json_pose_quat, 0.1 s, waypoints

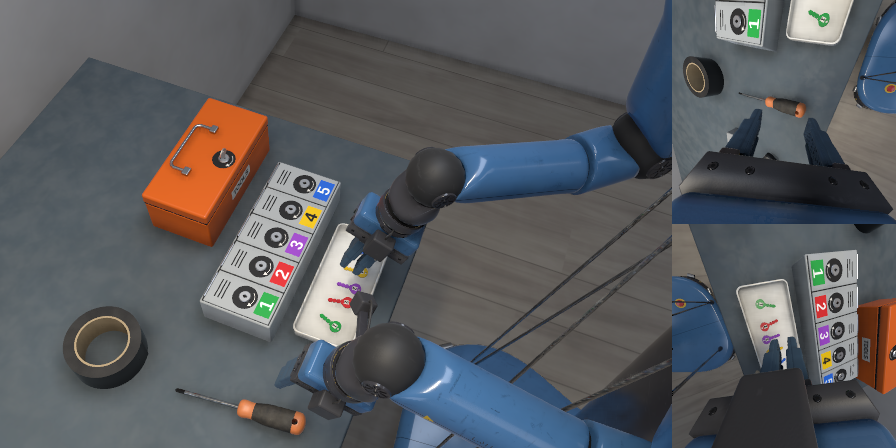R 390 -44 114, 39 14 -91, 92 -11 38, 12. L 398 175 133, 42 -6 -90, -90 7 -43, 60. Camera 303 460 992, 13 -53 -84, -96 -27 3
{"right": {"position": [0.390, -0.044, 0.114], "rotation": [0.082, 0.718, 0.663, 0.195], "gripper": 0.012}, "left": {"position": [0.398, 0.175, 0.133], "rotation": [0.140, -0.660, 0.718, -0.168], "gripper": 0.060}}

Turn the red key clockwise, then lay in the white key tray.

{"right": {"position": [0.383, -0.069, 0.134], "rotation": [0.064, 0.717, 0.662, 0.208], "gripper": 0.060}, "left": {"position": [0.397, 0.175, 0.133]}}
